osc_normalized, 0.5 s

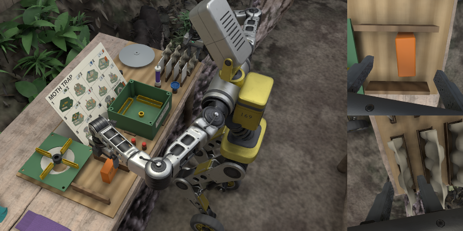R 331 -381 110, 0 0 -100, 100 1 0, 38. L 398 421 144, 1 0 -100, -98 20 -1, 96. Base. Camera -113 1003 1289, 24 -60 -76, -92 -40 3

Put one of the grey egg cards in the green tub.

[0.004, 0.000, -0.032, -0.001, 0.001, 0.014, 0.74, 0.000, 0.000, 0.000, 0.000, 0.000, 0.000, -0.74, 0.000, 0.000, 0.000]
